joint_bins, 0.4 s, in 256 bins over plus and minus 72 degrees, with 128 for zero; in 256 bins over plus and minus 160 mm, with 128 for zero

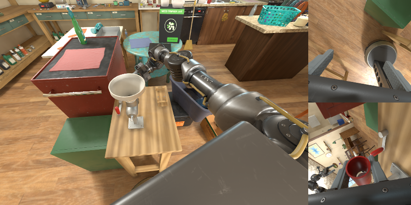R joints 83 16 -108 21 -56 85 -59, 676 -176 154, -9 93 -35, -15 -36 -92, 39. L joints -9 134 16 117 -70 40 134, 384 462 353, 0 0 -100, 0 -100 0, 110. Torso joints 715. Base. Head -28 50. Camera 118 -37 607, 57 -31 -76, -48 -88 0

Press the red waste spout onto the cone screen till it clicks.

127 130 138 132 111 119 113 2 128 128 128 128 128 128 128 255 128 128 128 128 128 128
